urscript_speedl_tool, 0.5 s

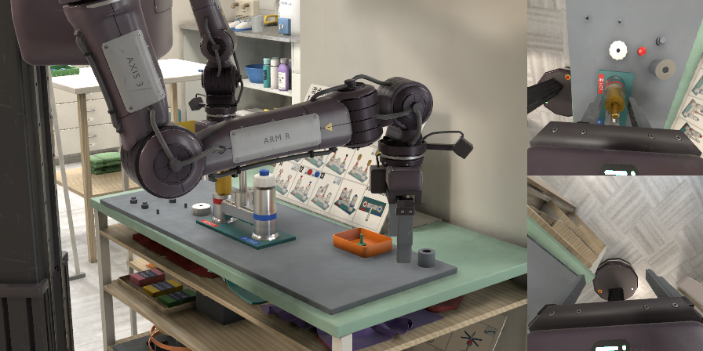R 195 430 1238, 0 100 0, -4 0 -100, 110. L -96 483 1852, 0 100 0, 79 0 61, 46. Base. Camera 608, 0 25 97, 100 2 0

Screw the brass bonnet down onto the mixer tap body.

speedl(in_tool([0.000, 0.000, 0.000, 0.00, 0.00, 0.00]), a=5) # right
rq_move(0) # right
speedl(in_tool([0.000, -0.001, 0.000, 0.00, 0.01, -2.24]), a=5) # left
rq_move(148) # left
set_base([0.000, 0.000, 0.000])
